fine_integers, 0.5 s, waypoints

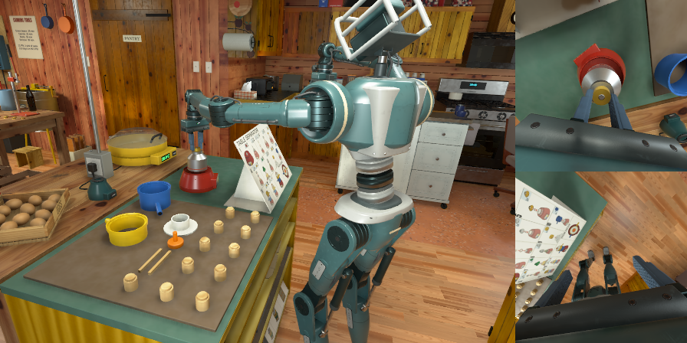R 395 -130 376, 0 0 -100, 0 -100 0, 110. L 600 381 182, -1 0 -100, -16 99 0, 29. Base. Camera -599 882 566, 77 -53 -36, -56 -83 3
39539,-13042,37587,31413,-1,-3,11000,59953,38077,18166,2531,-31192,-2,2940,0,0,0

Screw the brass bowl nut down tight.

39567,-13079,37536,31411,1,-8,11000,59919,38037,18178,2267,-31147,34,3939,22,1,4
